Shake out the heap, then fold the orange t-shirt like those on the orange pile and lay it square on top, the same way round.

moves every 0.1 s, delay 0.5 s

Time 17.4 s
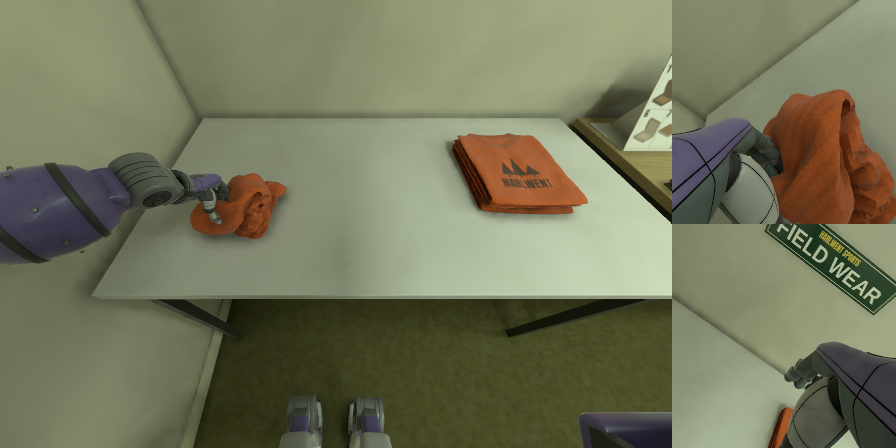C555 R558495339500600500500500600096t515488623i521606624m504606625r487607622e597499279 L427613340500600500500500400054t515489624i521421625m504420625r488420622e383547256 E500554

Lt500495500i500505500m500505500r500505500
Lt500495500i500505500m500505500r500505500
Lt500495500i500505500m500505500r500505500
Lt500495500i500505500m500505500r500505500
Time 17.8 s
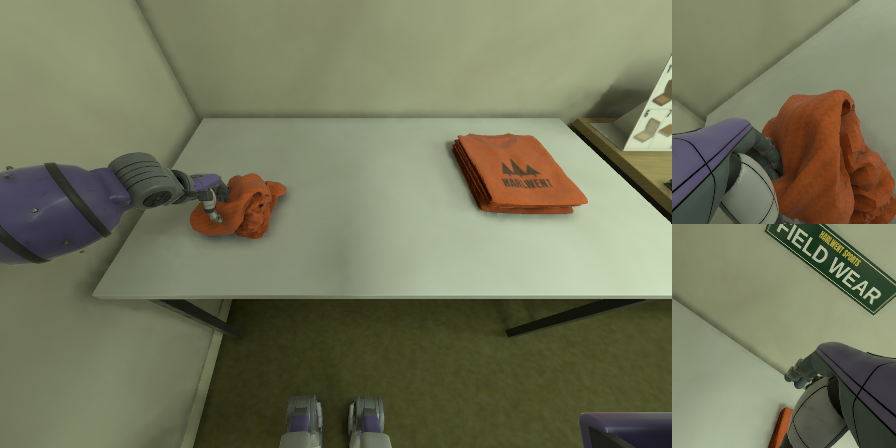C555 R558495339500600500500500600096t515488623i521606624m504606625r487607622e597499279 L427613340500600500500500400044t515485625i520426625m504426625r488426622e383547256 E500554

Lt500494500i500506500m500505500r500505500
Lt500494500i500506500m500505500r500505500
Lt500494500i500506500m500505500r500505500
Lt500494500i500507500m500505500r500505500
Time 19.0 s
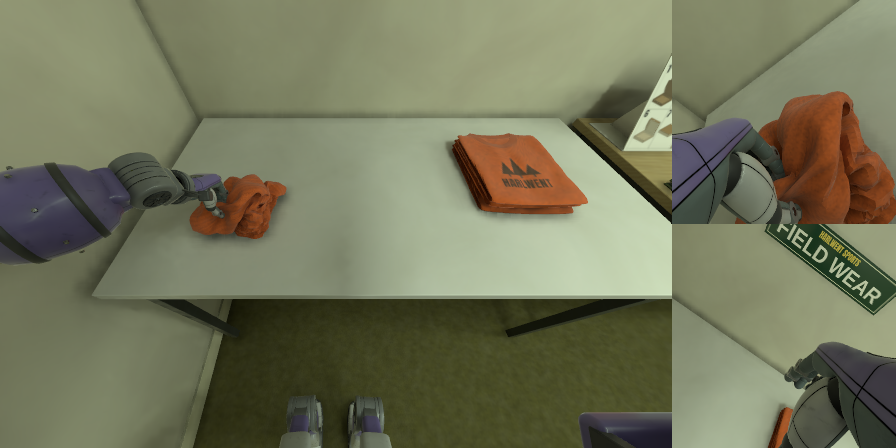C555 R558495339500600500500500600096t515488623i521606624m504606625r487607622e597499279 L427613340500600500500500400010t515469625i521443626m504444625r488445622e383547256 E500554

Lt504462484i497522491m501510494
Lt506454476i497527486m501513492
hold
Lr500502499
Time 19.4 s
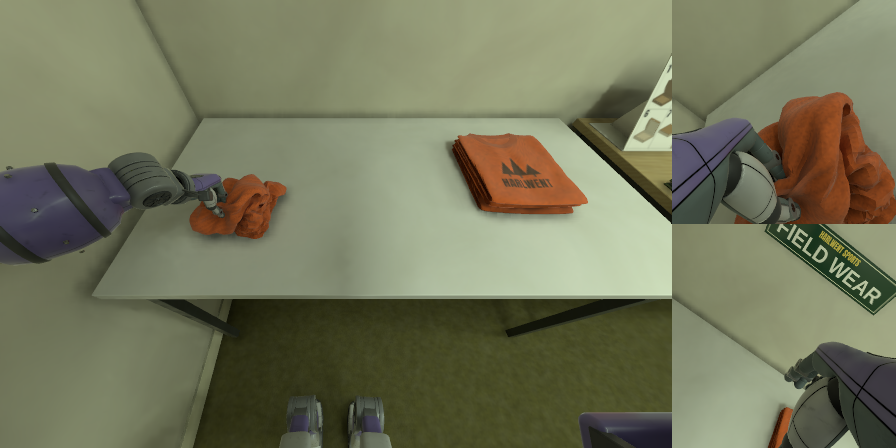C555 R558495339500600500500500600096t515488623i521606624m504606625r487607622e597499279 L427613340500600500500500400006t514468626i522447626m504448627r488451622e383547256 E500554

hold
hold
hold
hold
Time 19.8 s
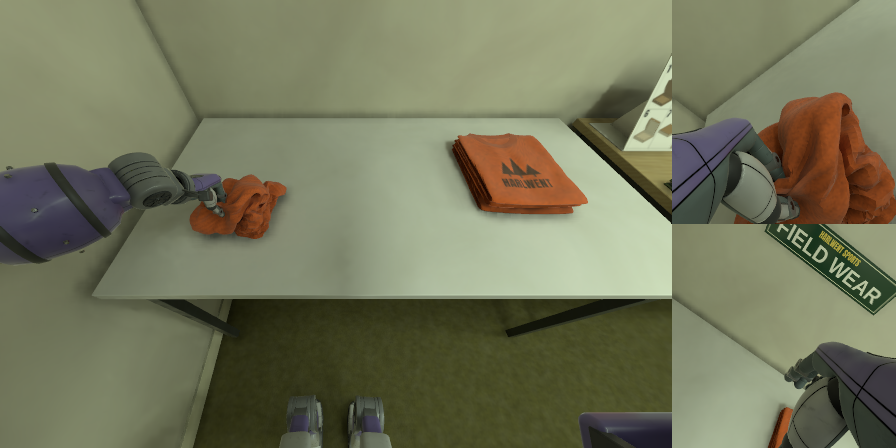C555 R558495339500600500500500600096t515488623i521606624m504606625r487607622e597499279 L427613340500600500500500400003t514466625i522448626m505448626r487451623e383547256 E500554

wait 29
L501493500
L501484501
L502474501e497488500
L503467500
L504465499
L506465499
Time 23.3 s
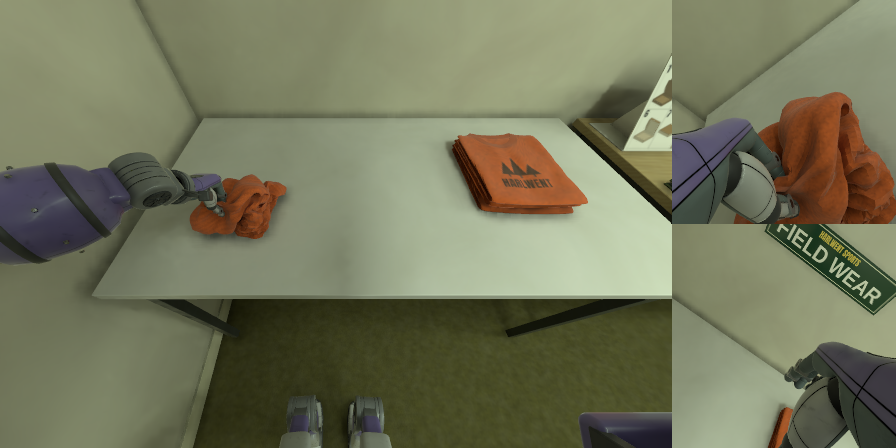C555 R558495339500600500500500600096t515488623i521606624m504606625r487607622e597499279 L427612340500600500500500400003t514465625i521448626m505448626r487451622e383547256 E500554

L508464499503500499500
L510466498504500499500
L512466497505500500500
L513467497505500500500
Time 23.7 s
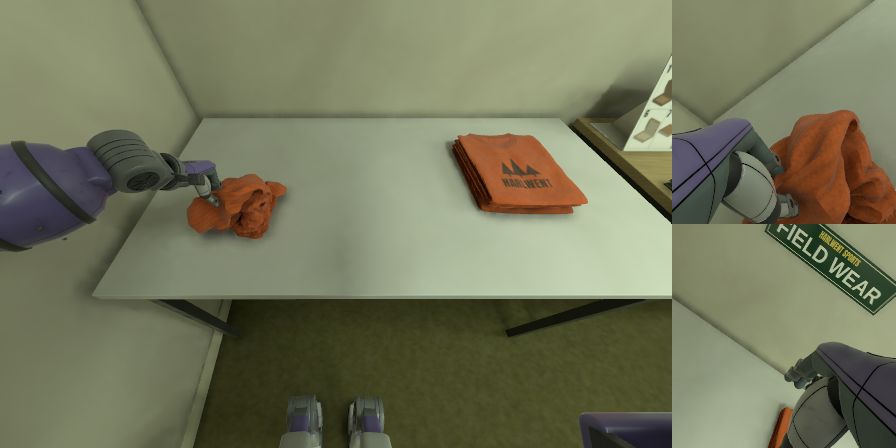C555 R558495339500600500500500600096t515488623i521606624m504606625r487607622e597499279 L428600340500600500500500400003t514465625i521448626m505448626r487451622e382542256 E500554

L513466497506500500500
L513468496505500500500
L511474497504501500500
L508481498503501500500e500493502
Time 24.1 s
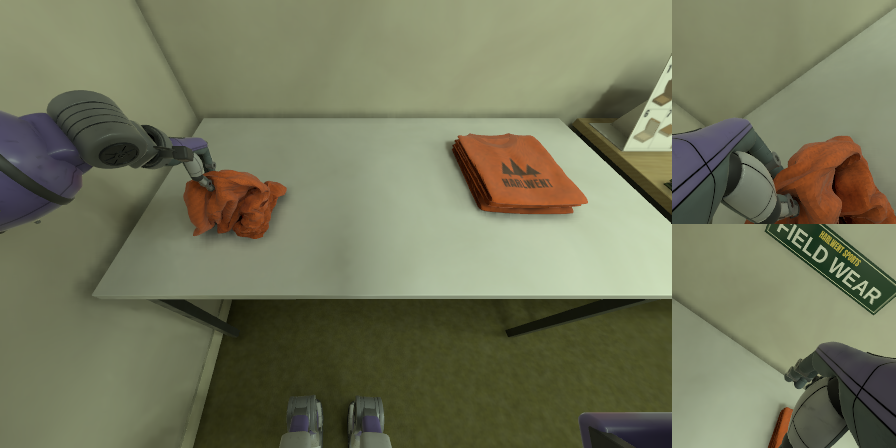C555 R558495339500600500500500600096t515488623i521606624m504606625r487607622e597499279 L432586339500600505500505400002t514465625i521447626m505448626r487451622e381539256 E500554

L504489499
hold
hold
hold
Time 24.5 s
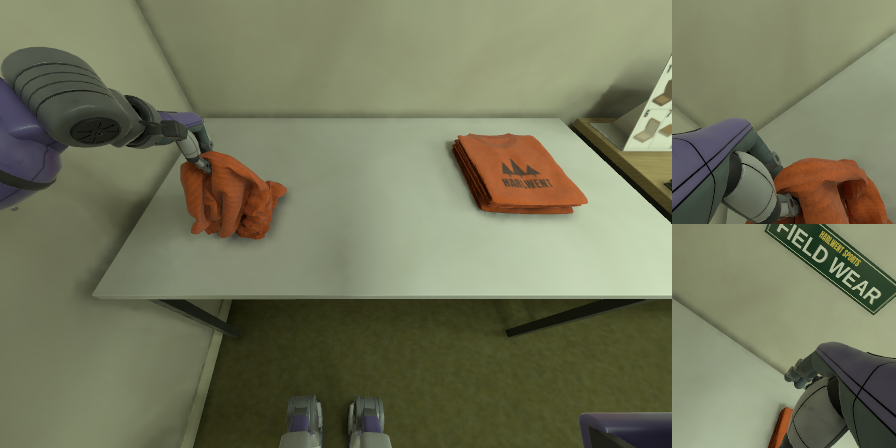C555 R558495339500600500500500600096t515488623i521606624m504606625r487607622e597499279 L437573338500599512500512401002t514465625i521447626m505448626r487451622e381537257 E500554

L501498500
L504490501502500499500
L509479502503501499500
L514465504505503499500
